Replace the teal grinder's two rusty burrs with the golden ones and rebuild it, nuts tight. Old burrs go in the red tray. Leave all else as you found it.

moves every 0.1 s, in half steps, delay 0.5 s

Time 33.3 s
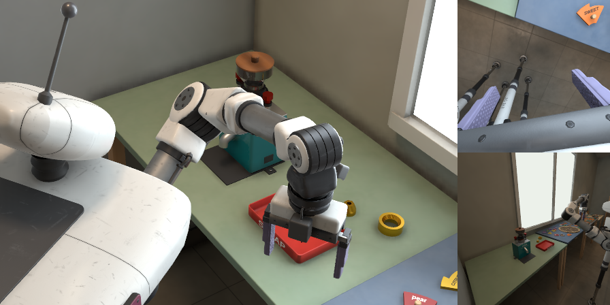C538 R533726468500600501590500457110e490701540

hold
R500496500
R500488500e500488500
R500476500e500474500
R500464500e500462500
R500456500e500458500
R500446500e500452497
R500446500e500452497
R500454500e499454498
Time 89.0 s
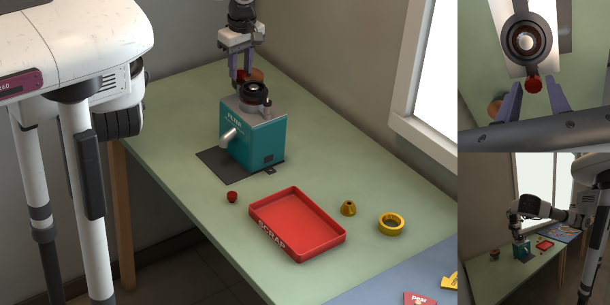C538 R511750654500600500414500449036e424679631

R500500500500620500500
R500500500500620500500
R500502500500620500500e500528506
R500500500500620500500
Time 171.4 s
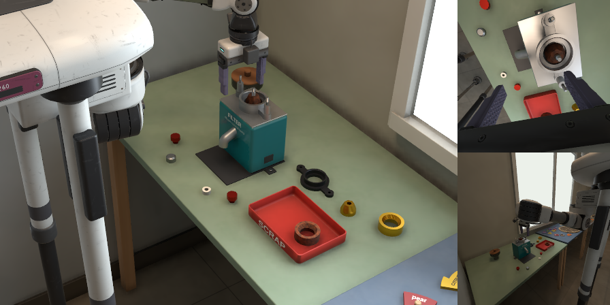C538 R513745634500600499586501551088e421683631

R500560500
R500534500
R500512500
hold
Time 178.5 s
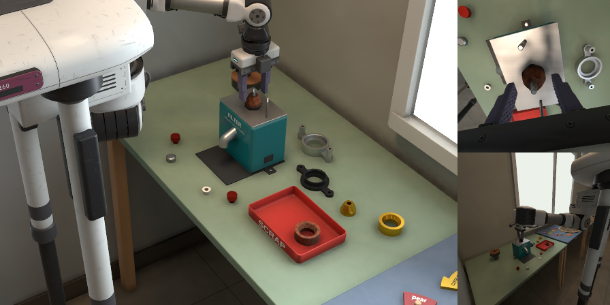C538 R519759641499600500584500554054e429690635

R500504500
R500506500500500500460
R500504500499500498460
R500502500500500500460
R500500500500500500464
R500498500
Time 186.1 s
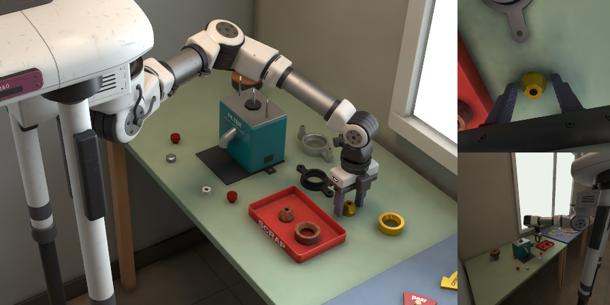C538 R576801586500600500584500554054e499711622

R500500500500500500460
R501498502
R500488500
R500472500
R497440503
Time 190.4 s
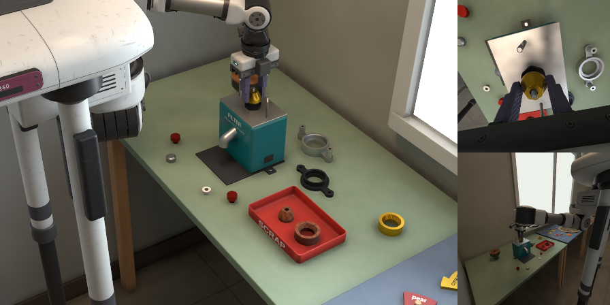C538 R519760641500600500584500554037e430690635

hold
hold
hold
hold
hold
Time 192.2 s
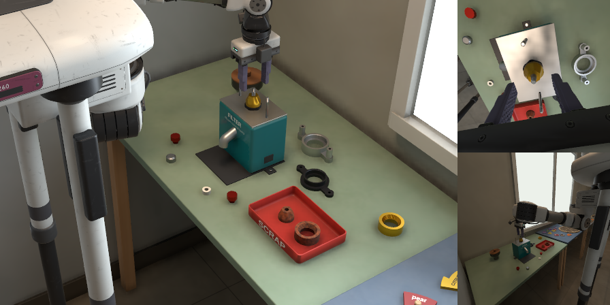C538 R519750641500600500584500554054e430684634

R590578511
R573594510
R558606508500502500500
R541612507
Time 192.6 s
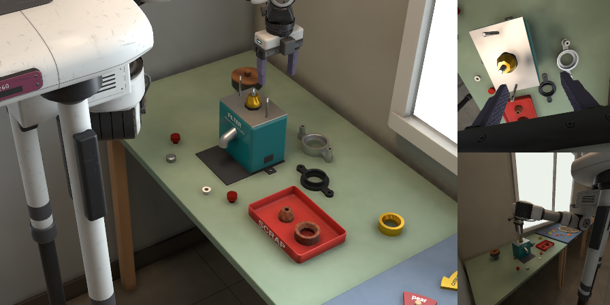C538 R536747644500600499584501554085e446685636

R528614505
R515600502
R507574499502500499500
R501544502
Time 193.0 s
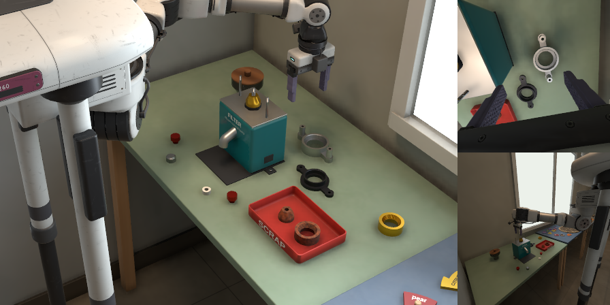C538 R553759646500600499584501554088e466695635

R500518500
hold
hold
R500522500
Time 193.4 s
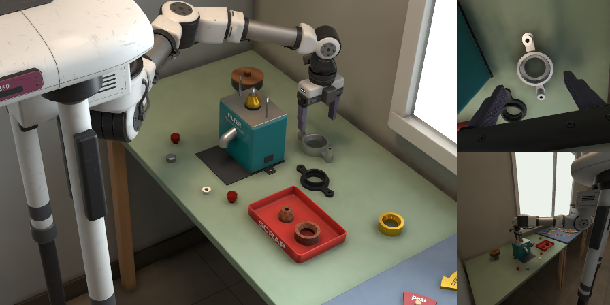C538 R562784647499600499585501553088e474707634

R500544500500502500500
R500554500
R500548500
R500528500
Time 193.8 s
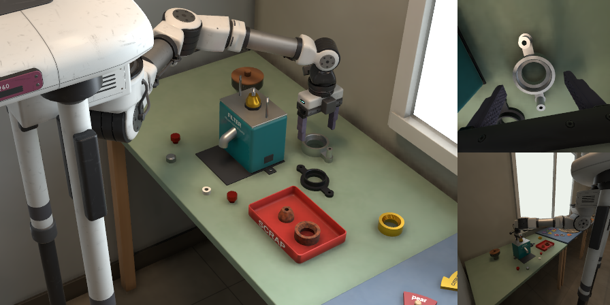C538 R562790648500600499585501553088e475710634

R500510500
R500500500
hold
R498500501500500500476
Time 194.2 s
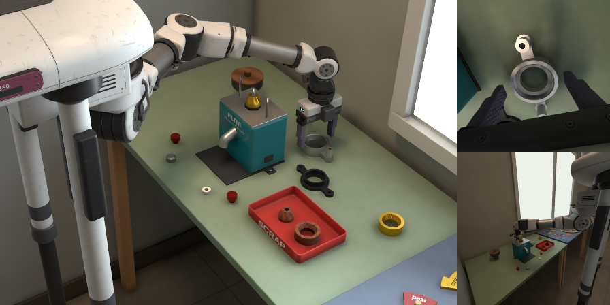C538 R562797648500600499585501553088e476714633

hold
R500502500502498499460
R500502500502498499460
R500500500500500500460
R500500500500500500490
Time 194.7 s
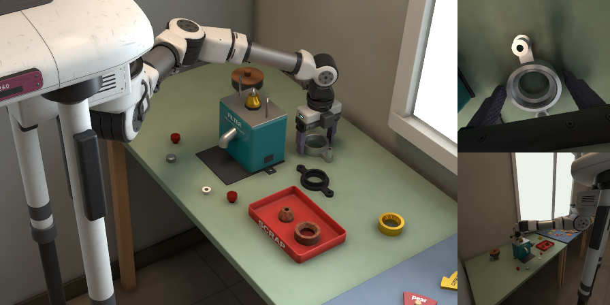C538 R562801647500600499585501553088e477716633

R500498500500500500490
R500488500500500500490
R500472500
R499442498
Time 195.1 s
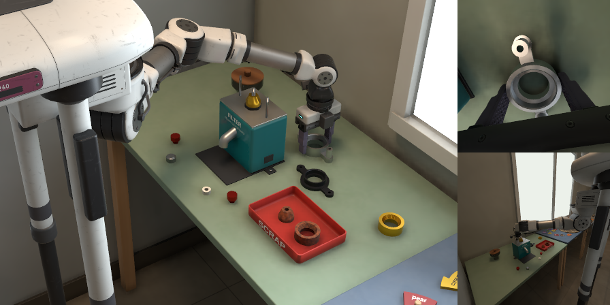C538 R562801648500600500585500553072e476716633

R494412500
R486388499
R473378497
R459378493
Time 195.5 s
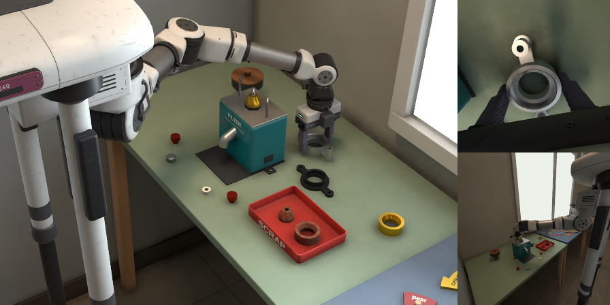C538 R562801648500600500585500553072e476716633

R445382492498498501500
R430392490
R417402488
R403416487
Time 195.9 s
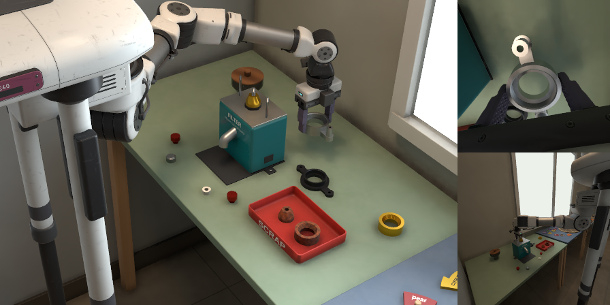C538 R560781647500600500585500553072e472706635

R395432486
R395456486
R405478485
R437500489
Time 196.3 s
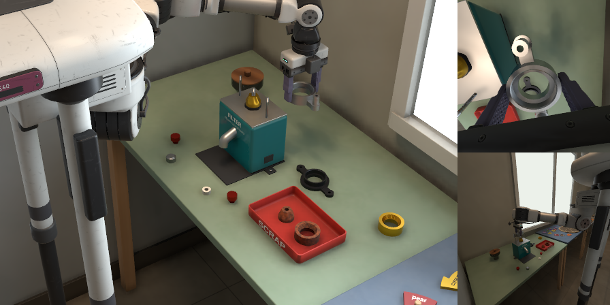C538 R547757645500600500584500554072e459692636

R468516494500498500500
R490516498
hold
hold
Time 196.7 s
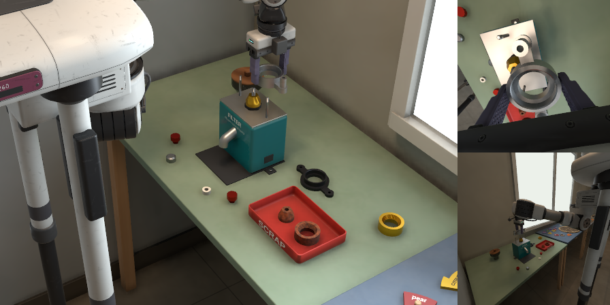C538 R528746643500600500584500554072e438683635

hold
R500504500
R498508501
R497514500
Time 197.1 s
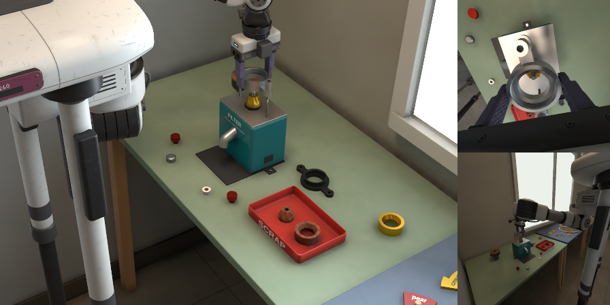C538 R519747641500600500584500554072e429682633

R499520498
R500526500
R500528500
R500526500
R499526498
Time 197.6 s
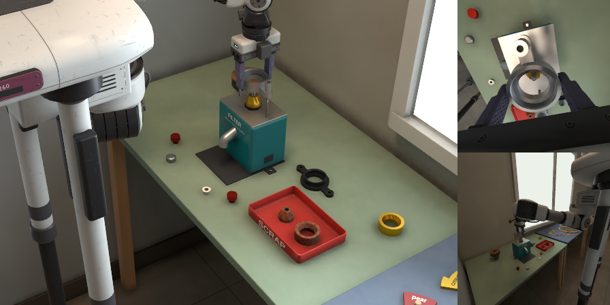C538 R519748641500600500584500554072e429683633

R499526498
R499526498
R499528498
R499524498
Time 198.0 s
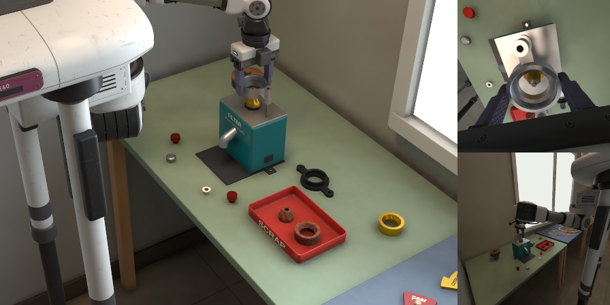C538 R519753641500600500584500554072e429685634

R499522498
R499518498
R499512498
hold
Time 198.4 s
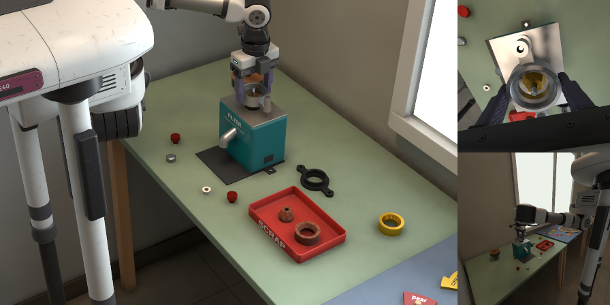C538 R519759641500600500584500554072e430688635

hold
R499502498500500500512
R499500498500500500516
hold
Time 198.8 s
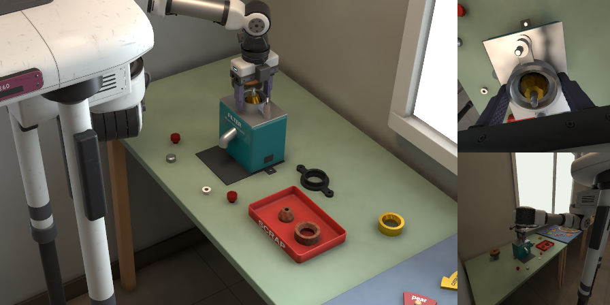C538 R519763641500600500584500554072e430690635

hold
R498500501
R500496503
R501474502e496494498
R500446500
R500428500
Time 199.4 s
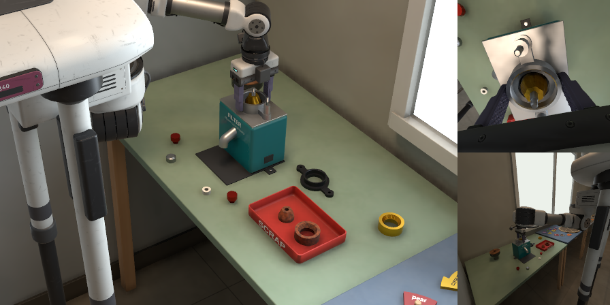C538 R519764641500600500584500554080e430691635

R497426497500500500460
R488444484500504500460
R475464466500508500460
R454486439498514501460
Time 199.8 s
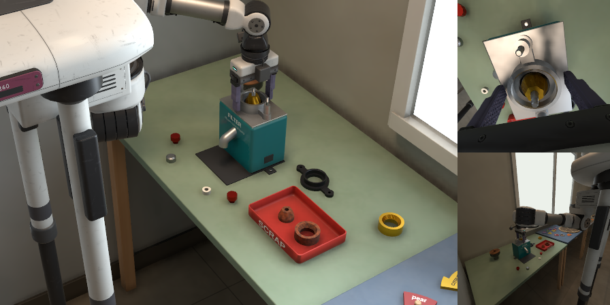C538 R519762641500600500584500554088e430690635

R437502417500520500471
R430526405500524500500
R432544405500526500500
R439566412498528501500
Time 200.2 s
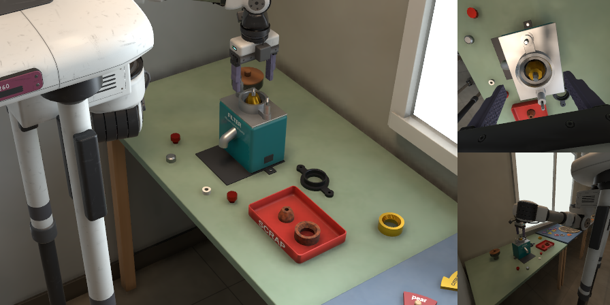C538 R519749641500600500584500554086e428684633

R444582424498530501500
R454598436497530500500
R464608449497528500500
R475614463500526500500
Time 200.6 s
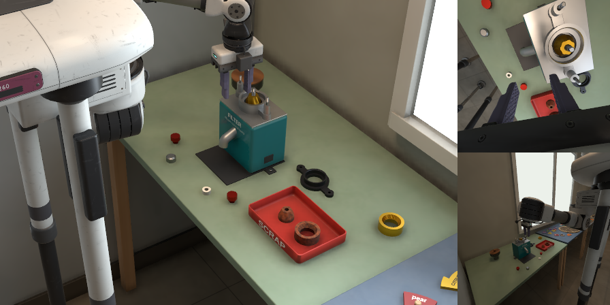C538 R508747627500600501590500544048e416682629

R485610476500522500500
R492590488500516500500
R496562495500510500500e508540506
R499532498
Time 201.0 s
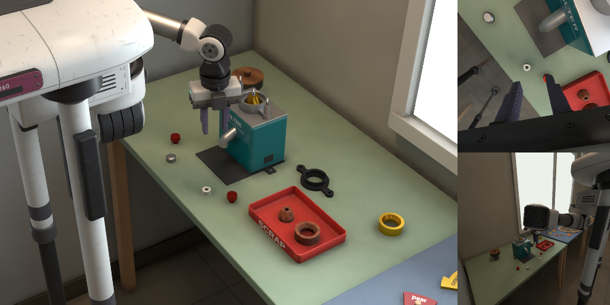C538 R495765608500600500598500522036e408689627

hold
hold
hold
hold
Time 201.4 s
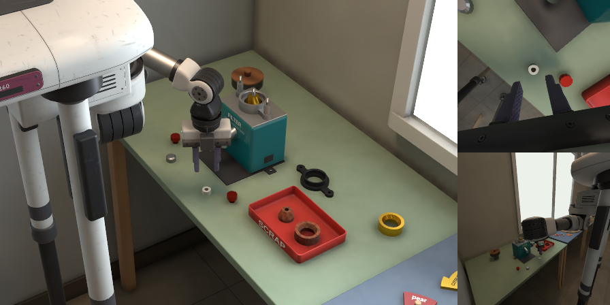C538 R491787603500600500600500506036e409701630

R500522500
R500546500
R500554500
R500546500
R500526500
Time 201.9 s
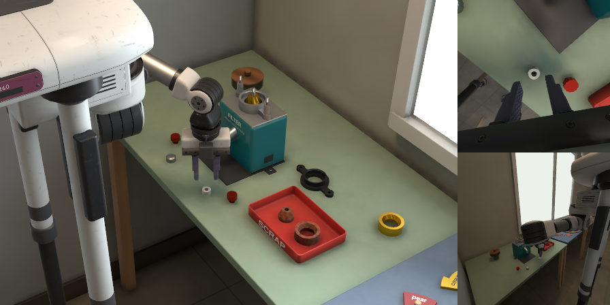C538 R490791603500600500600500504036e409704630

R500510500
hold
hold
R502500499500500500476
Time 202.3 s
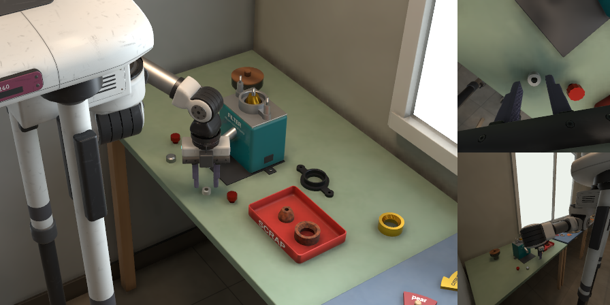C538 R490799603500600500600500505036e411708631

R502500499500500500464
hold
hold
hold
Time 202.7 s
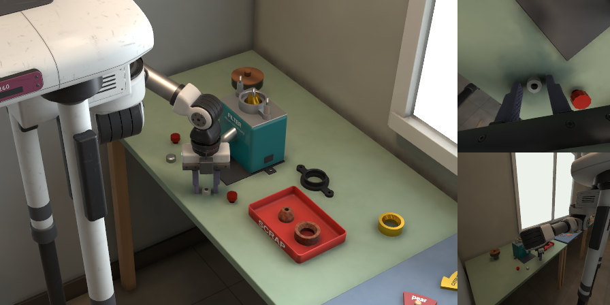C538 R490802603500600500600500504036e411710631

R500498500
R500488500
R500472500500496500500
R503446503500476500500e488480495
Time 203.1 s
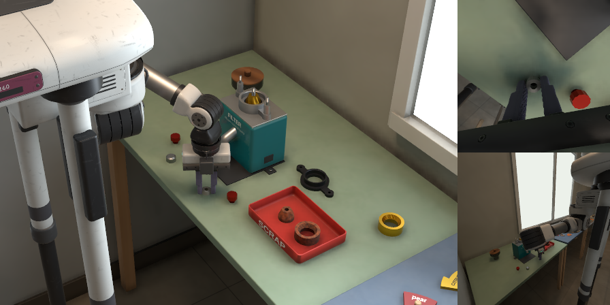C538 R491802603500600500600500504021e412710631

R506422510500452500500
R514404522498428501500
R523396533498410501500
R531400542500400500500
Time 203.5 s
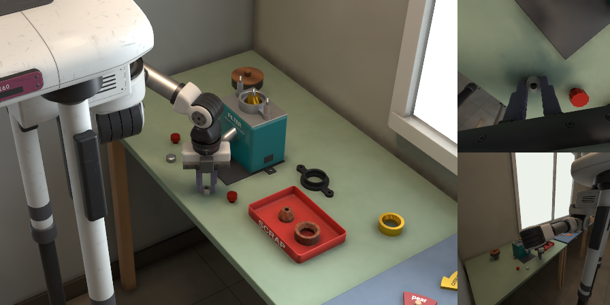C538 R491801603500600500600500505020e411710631

R534412548500398500500
R538422552500398500500
R542426557500398500500
R544432562500398500500
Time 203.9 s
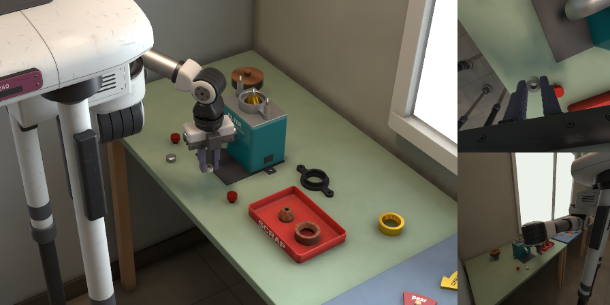C538 R493783606500600500590501543020e409704630

R548436567500398500500e539466508
R555440574500398500500e549468510
R559446579500402500500
R553458576501420502500
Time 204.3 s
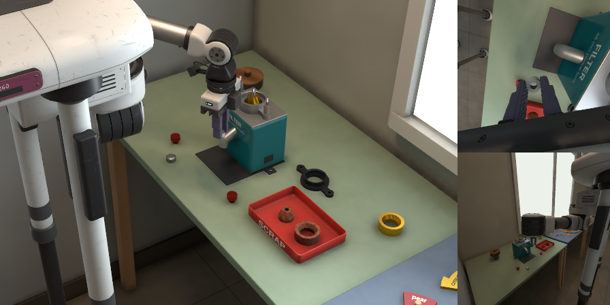C538 R500765615500600500538500592020e411696630

R544476562503442500500
R527498540502464499500
R514514519502482499500
R505514506
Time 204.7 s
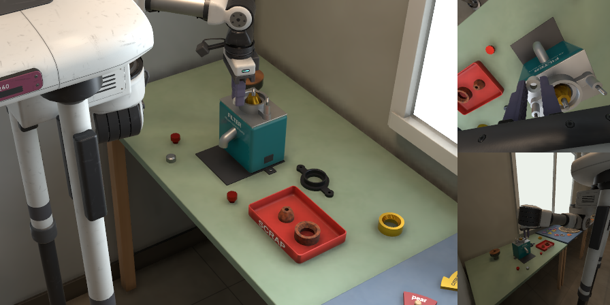C538 R511752630500600499466501594020e419688632

R501508502
hold
hold
R500502500
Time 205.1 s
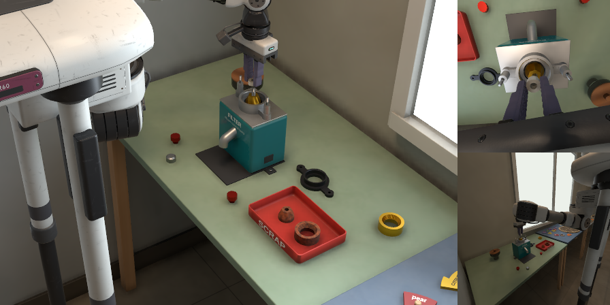C538 R519748641499600500435500576020e428684633

R502506499
R500514497
R499520498
R500522500
R500522500
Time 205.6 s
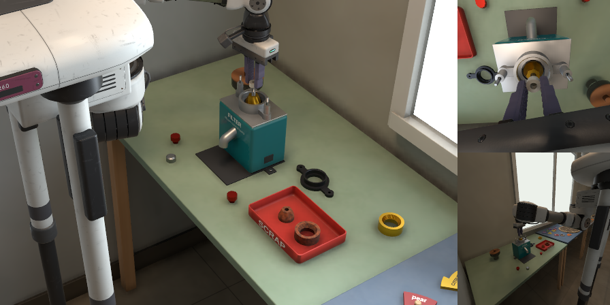C538 R519749642500600500433500574020e429685634

R500520500
R499518498
R499512498498500501500
hold
